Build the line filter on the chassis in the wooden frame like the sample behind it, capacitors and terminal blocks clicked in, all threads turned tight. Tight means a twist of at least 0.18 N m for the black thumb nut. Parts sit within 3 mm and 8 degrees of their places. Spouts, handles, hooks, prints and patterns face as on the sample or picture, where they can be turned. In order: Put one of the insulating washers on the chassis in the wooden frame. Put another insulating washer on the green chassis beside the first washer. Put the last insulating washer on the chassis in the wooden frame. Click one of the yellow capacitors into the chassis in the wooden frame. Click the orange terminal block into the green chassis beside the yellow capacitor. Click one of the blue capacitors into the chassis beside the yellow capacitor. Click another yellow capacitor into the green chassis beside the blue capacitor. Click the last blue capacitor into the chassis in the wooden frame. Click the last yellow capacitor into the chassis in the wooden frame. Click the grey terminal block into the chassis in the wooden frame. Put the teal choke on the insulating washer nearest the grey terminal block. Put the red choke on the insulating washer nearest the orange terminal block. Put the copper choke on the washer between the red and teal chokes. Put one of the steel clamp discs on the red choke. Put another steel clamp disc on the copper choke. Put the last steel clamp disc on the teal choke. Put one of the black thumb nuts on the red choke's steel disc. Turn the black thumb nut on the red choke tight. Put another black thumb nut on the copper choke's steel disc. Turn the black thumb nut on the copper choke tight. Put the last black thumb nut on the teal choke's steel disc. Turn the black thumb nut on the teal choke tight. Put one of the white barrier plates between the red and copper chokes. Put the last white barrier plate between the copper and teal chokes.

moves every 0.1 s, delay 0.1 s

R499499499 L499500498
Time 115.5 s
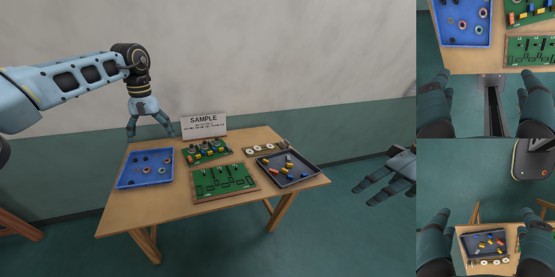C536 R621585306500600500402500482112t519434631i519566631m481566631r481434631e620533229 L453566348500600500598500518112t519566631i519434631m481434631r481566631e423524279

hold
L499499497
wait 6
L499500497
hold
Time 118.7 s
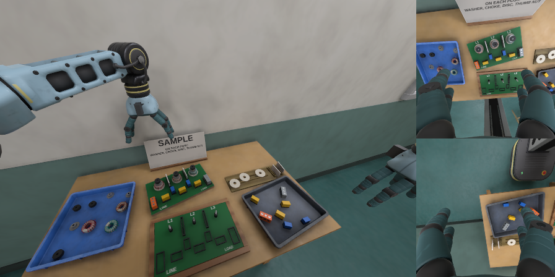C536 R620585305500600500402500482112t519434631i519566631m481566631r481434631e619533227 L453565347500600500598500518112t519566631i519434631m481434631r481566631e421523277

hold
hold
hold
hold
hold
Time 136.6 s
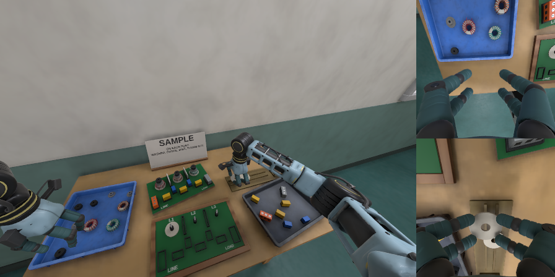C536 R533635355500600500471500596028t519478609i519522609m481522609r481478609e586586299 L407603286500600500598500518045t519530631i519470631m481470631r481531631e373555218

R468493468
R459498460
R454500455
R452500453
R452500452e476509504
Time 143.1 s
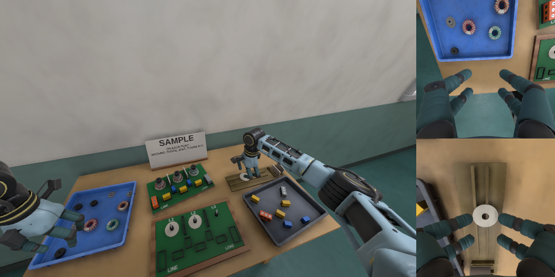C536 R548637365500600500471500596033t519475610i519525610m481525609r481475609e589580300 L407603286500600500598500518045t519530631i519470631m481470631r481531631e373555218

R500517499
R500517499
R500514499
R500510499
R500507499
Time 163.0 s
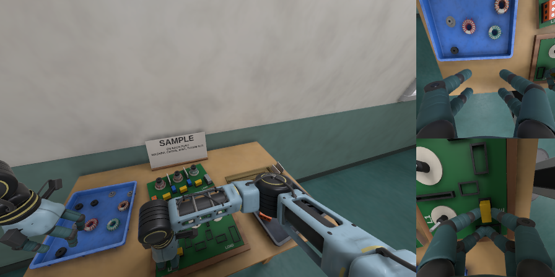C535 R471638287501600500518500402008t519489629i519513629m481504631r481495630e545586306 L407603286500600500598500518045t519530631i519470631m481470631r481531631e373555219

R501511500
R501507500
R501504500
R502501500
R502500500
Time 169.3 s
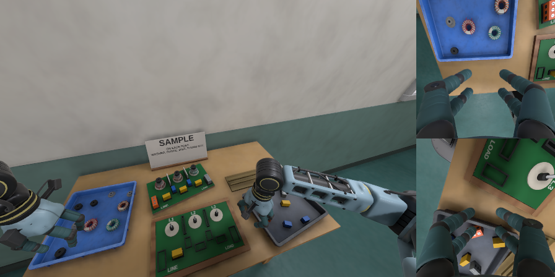C536 R544630313500600499437500578033t519475631i519525631m481525631r481476631e612575282 L407603286500600500598500518045t519530631i519470631m481470631r481531631e373555218

R546501515501548499500
R533505511501535500500
R520506507500521500500
R510504503500510500500
hold
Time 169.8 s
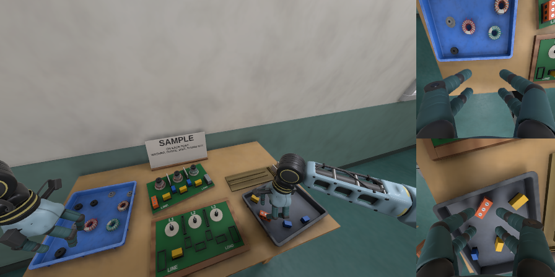C536 R560631319499600500492500600033t519475631i519525631m481525631r481476631e620567271 L407603286500600500598500518045t519530631i519470631m481470631r481531631e373555218

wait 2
R500500499
hold
R499500499
hold
R499500499
hold
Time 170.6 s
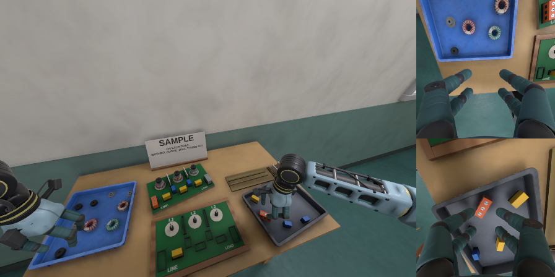C536 R560632319500600500493500600033t519475631i519525631m481525631r481476631e620567271 L407603286500600500598500518045t519530631i519470631m481470631r481531631e373555218

R500500499
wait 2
R501506498
R502513498
R502517498
R501516498
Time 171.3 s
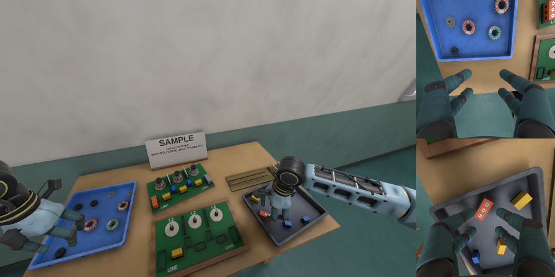C536 R561635318500600500493500600033t519475631i519525631m481525631r481476631e620568271 L407603286500600500598500518045t519530631i519470631m481470631r481531631e373555218

R500513498
R500510498
R500507499
R500504499
R500502499
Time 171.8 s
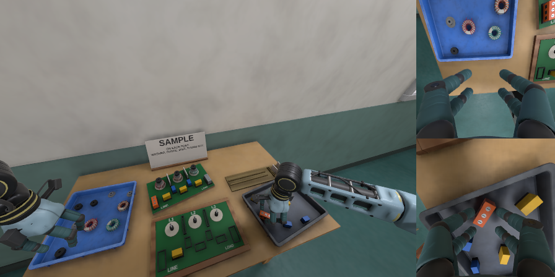C536 R561640318500600500493500600033t519475631i519525631m481525631r481476631e619569271 L407603286500600500598500518045t519530631i519470631m481470631r481531631e373555218

hold
hold
Rt500505500i500495500m500495500r500504500
hold
Rt500505500m500495500r500504500
Rt500505500i500495500m500495500r500504500
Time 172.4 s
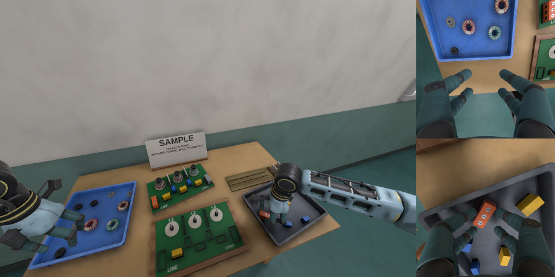C536 R561640318500600500493500600027t519479631i519522631m481522631r481478631e619569271 L407603286500600500598500518045t519530631i519470631m481470631r481531631e373555218

Rt500505500i500495500m500495500r500504500
Rt500502500i500495500m500495500r500504500
Rt500499500i500501500m500495500r500504501
Rm500495500r500504501
Rm500495500r500504500
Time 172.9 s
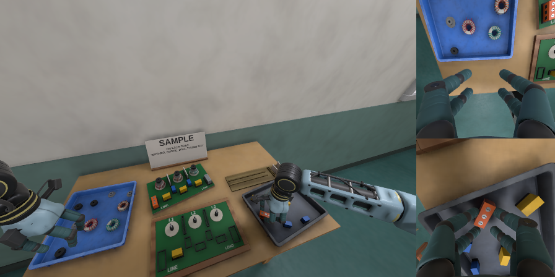C536 R561640318500600500493500600021t519481631i519519632m481515631r481483631e619569271 L407603286500600500598500518045t519530631i519470631m481470631r481531631e373555218

Rm500495500r500506500
Rm500495500r500506500
Rm500495500r500505500
Rm500495500r500505500
Rt500501500i500499500m500498500
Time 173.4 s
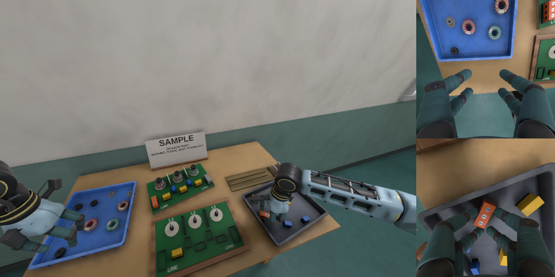C536 R561640318500600500493500600023t519481631i519520631m481508631r481490631e619569271 L407603286500600500598500518045t519530631i519470631m481470631r481531631e373555218

Rt500509497i500486495m500489494r500512494
Rt500505500i500495500m500498500r500504500
Rt500503499i500496499m500495498r500506498
Rt500510496i500484494m500484492r500517492
Rt500517491i500472486m500473482r500527482
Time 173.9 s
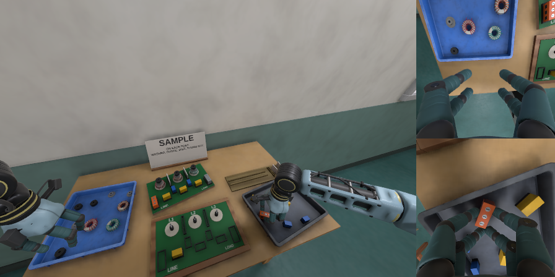C536 R561640318500600500493500600019t519483631i519518631m481506631r481493632e619569271 L407603286500600500598500518045t519530631i519470631m481470631r481531631e373555218

Rt500519490i500469483m500470479r500530479
Rt500518492m500470480
hold
hold
hold
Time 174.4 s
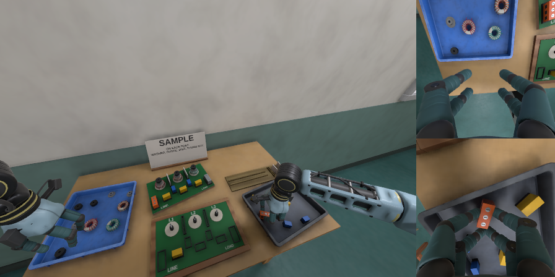C536 R561640318500600500493500600014t518486629i519516631m481505631r481495631e619569271 L407603286500600500598500518045t519530631i519470631m481470631r481531631e373555218

R500494500
R500487500
R501476499
R500468498
R495469497500497500500
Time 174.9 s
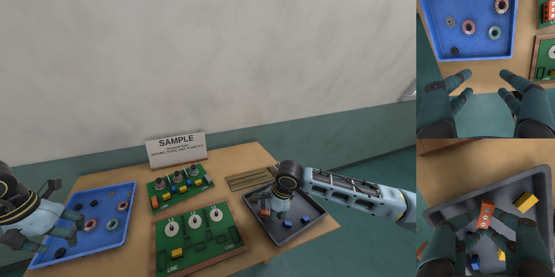C536 R561636318500600500493500600014t518486629i519516630m481505631r481495631e620568271 L407603286500600500598500518045t519530631i519470631m481470631r481531631e373555218

R487476495500493499500
R474486491500485499500
R462494487500477500500
R450499483500470500500
R444500481500466500500e469527536
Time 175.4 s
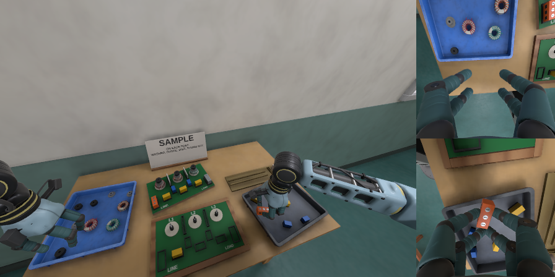C536 R553627316500600500477500597014t518486629i519516630m481505631r481495631e617570275 L407603286500600500598500518045t519530631i519470631m481470631r481531631e373555218

R440500480500464500500
R439499480500464501500
R439499479500464501500
R440499479499463501500
R440500479500463500500
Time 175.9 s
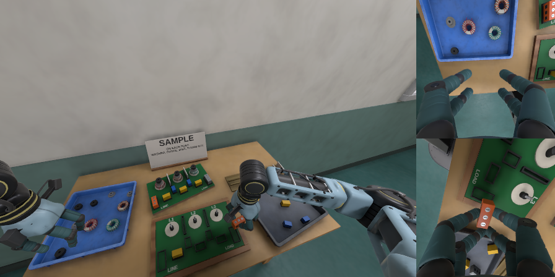C536 R527627307500600500430500572014t518486629i519516630m481505631r481495631e601582291 L407603286500600500598500518045t519530631i519470631m481470631r481531631e373555218

R440499479500463501500e442505530
R440499479500464501500e441495528
R440499479500464501500e440492524
R441500479500464501500
R441500479500464501500
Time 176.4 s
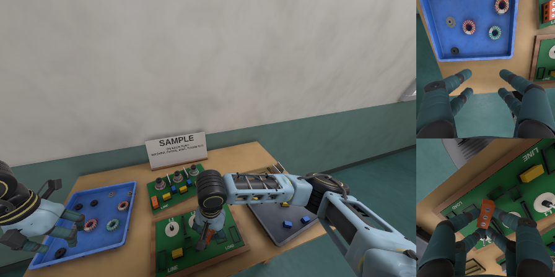C536 R500627298501600500403501523014t518486629i519516630m481505631r481495631e574584305 L408603286500600500598500518045t519530631i519470631m481470631r481531631e373555218

R440499479500464501500
R441499480500464501500
R444499481500466501500
R450500483499469501500
R463507487499477502500
